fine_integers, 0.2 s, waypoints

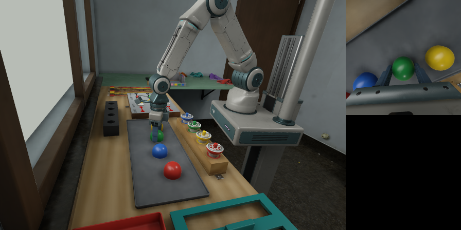R 485 141 22, 0 -1 -100, -27 -96 1, 56. Camera 525 828 408, -13 -91 -39, -99 11 8
48516,14055,2198,31071,-4203,-55,5615

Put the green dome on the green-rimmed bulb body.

48519,14060,2649,31079,-4201,-31,5352
